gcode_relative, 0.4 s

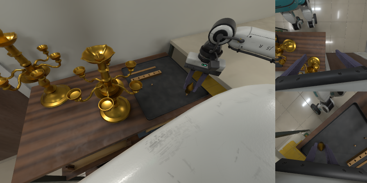R 294 -441 69, 0 0 -100, 84 54 0, 33. L 450 260 324, 0 0 -100, 0 100 0, 128. Base. Head -32 52. Camera 134 -40 476, 53 -33 -78, -53 -85 0

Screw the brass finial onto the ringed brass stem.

T1 G91 G1 X27.2 Y75.1 Z22.5 A-0.1 B-0.1 C22.3 S23.3
